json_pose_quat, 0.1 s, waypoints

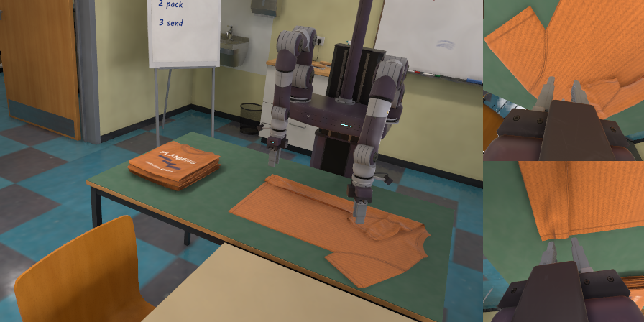R 250 -181 108, 0 1 -100, 100 1 0, 32. L 485 241 112, 2 12 -99, -91 -40 -6, 36. Base. Camera 1775 386 820, -83 -39 -41, -46 88 10
{"right": {"position": [0.250, -0.181, 0.108], "rotation": [0.004, -0.705, -0.709, 0.000], "gripper": 0.032}, "left": {"position": [0.485, 0.241, 0.112], "rotation": [0.055, -0.837, 0.543, 0.026], "gripper": 0.036}, "base": [0.000, 0.000, 0.000]}

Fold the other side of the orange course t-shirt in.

{"right": {"position": [0.304, -0.180, 0.129], "rotation": [0.003, -0.708, -0.706, 0.004]}, "left": {"position": [0.519, 0.247, 0.126], "rotation": [0.072, -0.754, 0.652, 0.035]}, "base": [-0.001, 0.000, 0.000]}
